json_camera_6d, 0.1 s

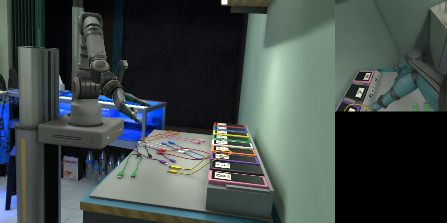R -74 5 941, 88 46 10, -19 54 -82, 60, tips 13 -11 103, 13 89 104, 5 36 63. Base. Camera 1250, 6 -98 -17
{"arm": {"position": [-0.074, 0.005, 0.941], "rotation": [0.433, -0.703, -0.565, -0.194, 0.539, -0.820], "gripper": 0.060, "thumb": [0.013, -0.011, 0.103], "index": [0.013, 0.089, 0.104], "middle": [0.005, 0.036, 0.063]}, "base": [0.000, 0.000, 0.000]}

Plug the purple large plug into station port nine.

{"arm": {"position": [-0.085, 0.068, 0.963], "rotation": [0.233, -0.528, -0.817, -0.575, 0.602, -0.553], "gripper": 0.060, "thumb": [0.013, -0.010, 0.103], "index": [0.013, 0.089, 0.104], "middle": [0.005, 0.036, 0.063]}, "base": [0.000, 0.000, 0.000]}
